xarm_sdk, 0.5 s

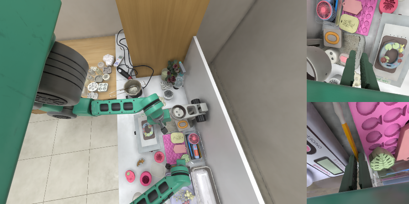R 384 -112 6, 31 -3 -95, 10 99 0, 6. L 281 149 186, 25 -21 -95, -97 0 -25, 13. Base. Camera 208 55 820, 5 36 -93, 99 -14 0
right.set_servo_cartesian([384.0, -111.7, 6.2, -179.8, 18.0, 174.3])
right.set_gripper_position(53)
left.set_servo_cartesian([281.0, 149.3, 186.0, -164.9, -11.8, -93.2])
left.set_gripper_position(105)
base.move(0.0, 0.0, 0.0)

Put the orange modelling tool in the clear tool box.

right.set_servo_cartesian([398.5, -95.9, 69.9, -180.1, 20.0, 160.6])
right.set_gripper_position(0)
left.set_servo_cartesian([281.2, 149.2, 186.2, -164.9, -11.8, -93.2])
base.move(-0.2, 0.0, 0.0)
